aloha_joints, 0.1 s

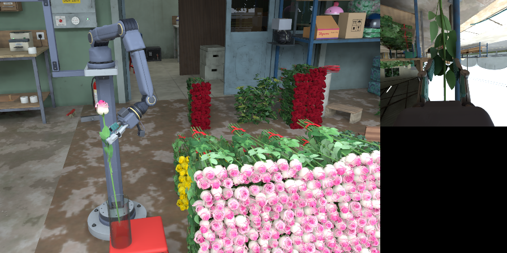R joints -24 74 4 91 -86 64 -17, 577 24 797, 42 -76 -50, 88 48 0, 42. Camera 1821 104 1288, -92 18 -35, 20 98 -1
[-0.427, 1.298, 0.077, 1.585, -1.496, 1.126, -0.292, 0.44]

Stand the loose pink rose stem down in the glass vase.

[-0.437, 1.428, 0.063, 1.476, -1.509, 1.107, -0.268, 0.43]
